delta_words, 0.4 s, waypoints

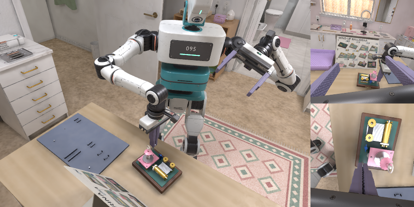R 30 672 568, 0 100 0, -70 0 -71, 2. L 307 370 616, -68 30 -67, -73 -29 61, 128. Base. Camera 1562, 3 62 78, 100 -6 0

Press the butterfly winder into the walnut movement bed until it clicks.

R down 11 open 1 B500500500
